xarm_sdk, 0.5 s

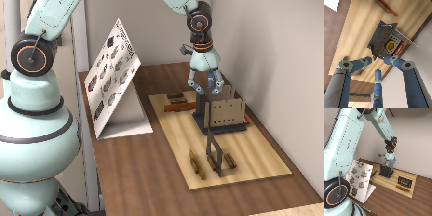R 496 -105 999, 20 4 -98, 98 -9 20, 32, tips 0 -25 146, 21 12 147, -20 12 146. Base. Camera -74 -1288 1697, 28 81 -51, 95 -32 1
arm.set_servo_cartesian([496.4, -105.1, 998.9, 168.5, -3.2, 85.6])
arm.set_gripper_position(191)
arm.move_thumb(0.0, -24.6, 146.4)
arm.move_index(20.7, 12.1, 146.5)
arm.move_middle(-20.3, 11.8, 146.4)
base.move(0.0, 0.0, 0.0)

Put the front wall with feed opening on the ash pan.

arm.set_servo_cartesian([468.4, -204.4, 999.8, 165.7, 2.4, 85.1])
arm.set_gripper_position(194)
arm.move_thumb(0.0, -24.3, 146.5)
arm.move_index(21.4, 12.4, 146.0)
arm.move_middle(-20.2, 12.1, 146.6)
